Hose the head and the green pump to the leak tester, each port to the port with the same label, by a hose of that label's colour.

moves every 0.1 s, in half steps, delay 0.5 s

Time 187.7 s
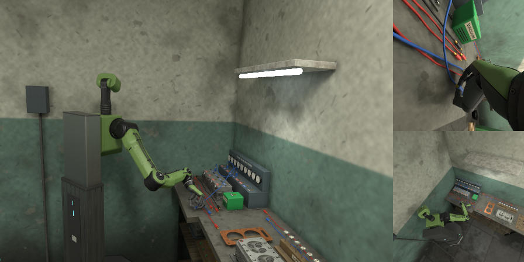C510 R504675602487584447597500475002t517534606i518558608m507545562r490543555e447622571

Rt501504498i501495498
Rt500501499i500499499
Rt500499500i500501500
Rt500497500i499502500
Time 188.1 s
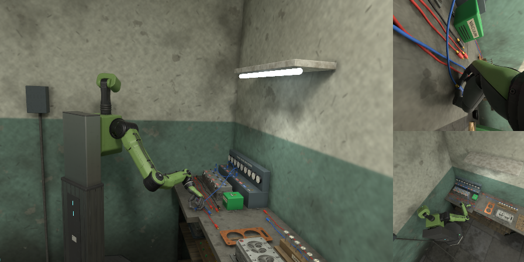C510 R504677601486584447597501475002t517534606i519558608m507545562r490543555e447622572

Rt500496501i499503500
Rt500498500
Ri500502500
Rt500501499
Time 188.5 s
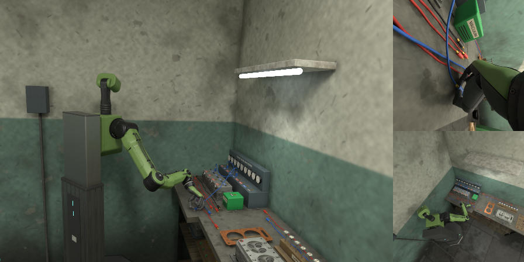C510 R504677602486584448597501475003t517534606i519559608m507545562r490543555e447622572

hold
Rt500501500i500501501
hold
Rt500504501i500496501m500498512r500497511
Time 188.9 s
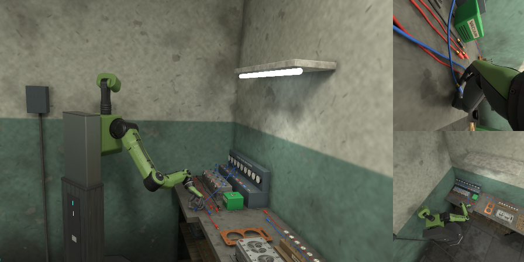C510 R504677602486584448597501475008t517530606i518561607m507545562r490543555e447622572

Rt500505500
Ri500495500
Rt501505497i501495497m500501502r500500502
Rt502514491i503486491m500500498r500501498
Rt504523484i505479484m500500497r500500497
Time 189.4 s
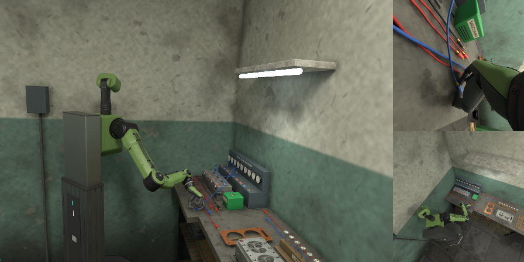C510 R504677602486584448597501475005t517532606i518561608m507544565r490541558e447622572

Rt503519488i504483488m500500497r500500497
Rt502514492i502486492m500500497r500500497
Rt501510494i502490494m500500497r500500497
Rm500500497r500500497
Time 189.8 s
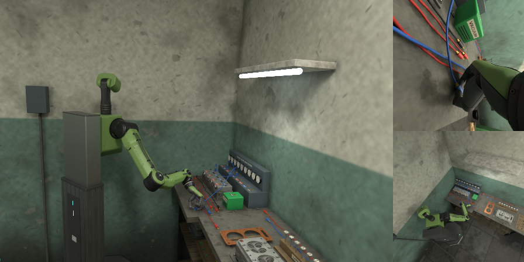C510 R504677602486584448597501475002t517534606i519558608m507543573r490540565e447622572

Rt502512493i501487492m500500497r500501497
Rt502510494i502490494m500500497r500501497
Rm500500497
R500494500t502512494i502489494m500500497r500501498
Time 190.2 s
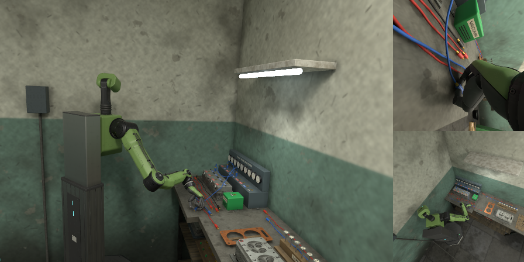C510 R504677601486584448597501475001t518535606i520559608m507543569r490540561e447622572

R500488500499500498500t502514492i502486492m500501498
R504474509502498493500t501513493i500487493r500501499
R510460524507496486500t501510495i501490495m500501499r500501499
R514454552521494481500m500501499
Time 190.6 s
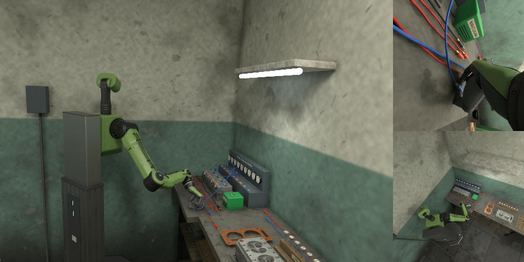C510 R504677601486584448597501475001t518535605i520558607m507543565r490541557e447622572

R520458583535494475500i496491494
R522462605548494475500t503510496
R520464610552496475500
R516464612554498479500
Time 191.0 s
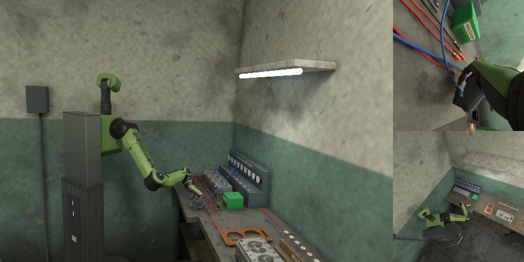C510 R505672604491586449597497476000t516535605i524557607m507544563r490543556e448621570

R516462610553498481500
R513456609554498483500
R511452605554498485500t502512494i502489494
R506446603555498487500
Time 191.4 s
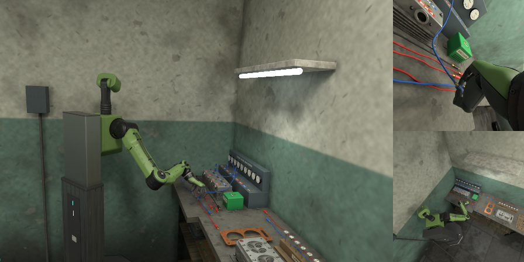C510 R510664624508597476596487477002t517535606i518558608m507545562r490543555e450621573

R506442601555498487500t503514492i503487492
R502434598556496489500t503517490i504484490
R500430592554496489500t502514492i503487491
R496422583553496492500t501511494i502489493
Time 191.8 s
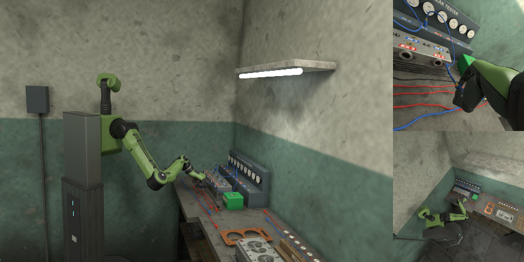C510 R514656647520597514595484473002t517535606i518558607m507545562r490543555e450624580

R492414576553498492500t501510495i502490494
R493408565552500495500
R502406555546502497500
R507420545538504498500
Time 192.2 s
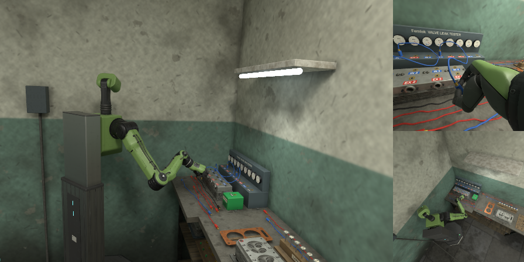C510 R515642669526583549594488469002t518535606i518558607m507545562r490543555e450627587

R508444536528502500500
R505470524517500500500t502513493i503488493
R502486510t501510495i502490494
hold
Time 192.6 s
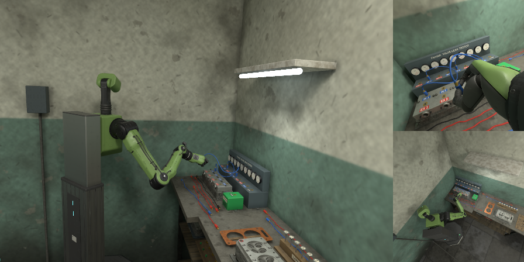C510 R514623683530559575594496466002t518535606i518558607m507545562r490543555e452628593

hold
hold
hold
hold
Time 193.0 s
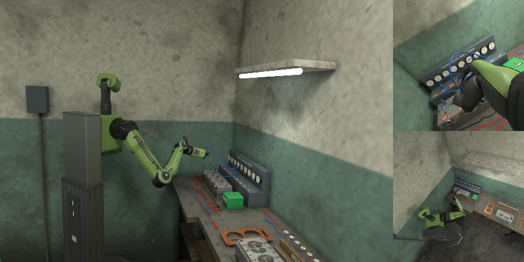C510 R515614689530548582594500465001t517535605i524557607m507545562r490543555e453628598

R500502500
hold
hold
hold
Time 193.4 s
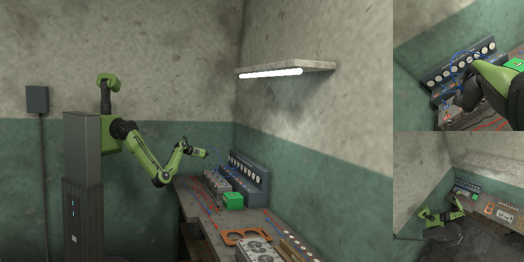C510 R515614689530548582594500465002t518535606i518558607m507545562r490543555e453628598

hold
R500506500
R500518500e500518500
R500534500e501536502
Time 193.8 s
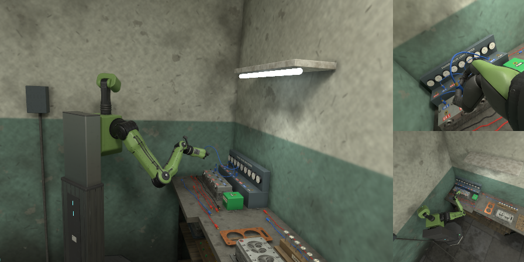C510 R515615689530548582594500465002t518535606i518558607m507545562r490543555e453628598

R498550501e498548501
R499556503e497550497
R498558501e497550497
R498550501e497548499
R498544501e501546502
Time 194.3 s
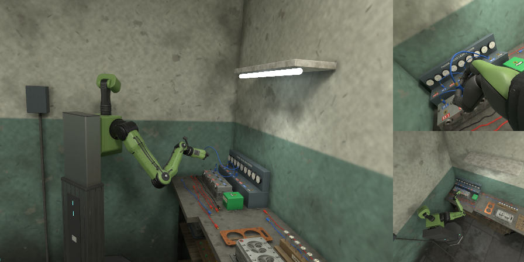C510 R515618689530549582594500465002t518535606i518558607m507545562r490543555e453632598

R501534502e504544505
R500520500e504528505
hold
hold
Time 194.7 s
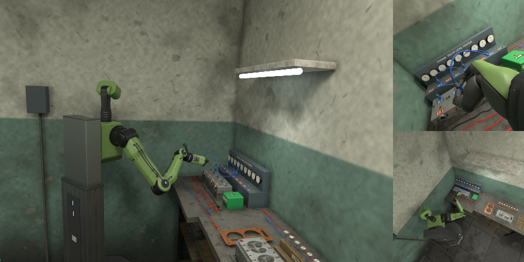C510 R515630689530549582594500466002t518535606i518558607m507545562r490543555e452642597

hold
R500502500
hold
hold
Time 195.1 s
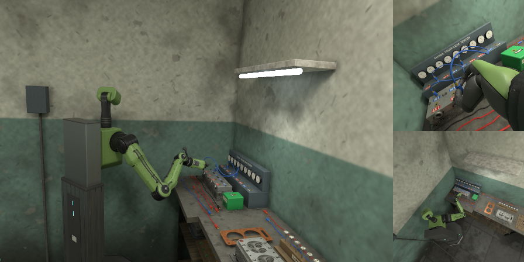C510 R515634689530548582594500465002t518535606i518558607m507545562r490543555e453648598

R514502509
R535504523
R560510543497500499500
R578520555
R589524562498500501500
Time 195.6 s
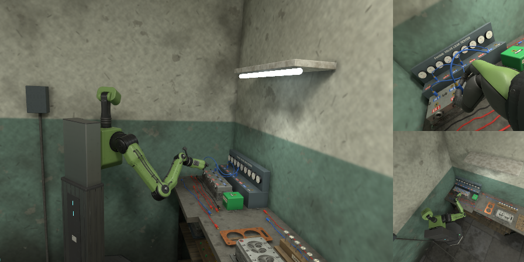C510 R515634689530548582594500465002t518535606i518558607m507545562r490543555e453648598

R593520562t502513493i503487492
R593520560502500499500t502516491i503485490
R590524555502498499500t502518490i504483489
R567532538502498499500t502520488i504481487
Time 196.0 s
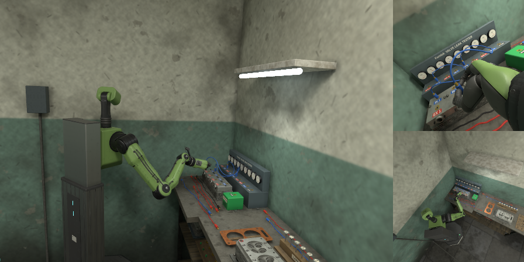C510 R524636695530549582594499466002t518534606i518558607m507545562r490543555e454648609

R535534518t503522486i505479484
R512528502
R503512497t502520489i504481487
R501504497t501515492i503484490m500500499r500501499
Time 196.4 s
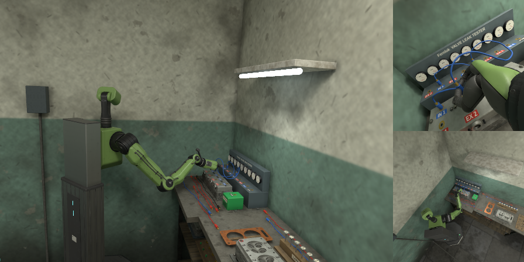C510 R542641708529549582594500466001t518535605i519558607m507545562r490543555e458642627

Rt501514494i503486493m500501498
Rt501511495i502488494m500500499
Rm500500501
Rr500500501
